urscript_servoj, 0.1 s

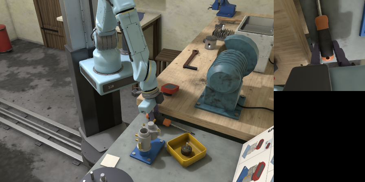R joints 16 37 13 119 5 13 -47, 544 -17 27, 24 14 -96, 49 -87 -1, 32. Torso joints 526. Base. Camera 1163 -471 652, -72 42 -56, 52 85 -2
servoj([0.2773, 0.6486, 0.2298, 2.0794, 0.0818, 0.2345, -0.8146])
rq_move(143)
set_torso([0.526])
set_base([0.000, 0.000, 0.0000])

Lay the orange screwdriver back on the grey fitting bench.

servoj([0.2565, 0.6654, 0.2068, 2.0720, 0.0742, 0.2398, -0.8069])
rq_move(254)
